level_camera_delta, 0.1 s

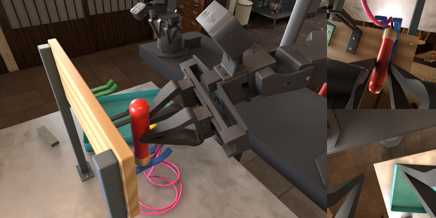R 9 343 824, 7 100 4, 56 0 -83, 66. L -18 208 210, -91 34 -23, 26 5 -96, 22. Camera 1373, 2 64 77, 100 -2 0

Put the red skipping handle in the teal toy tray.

R500500500500500500500 L500497500500500499490
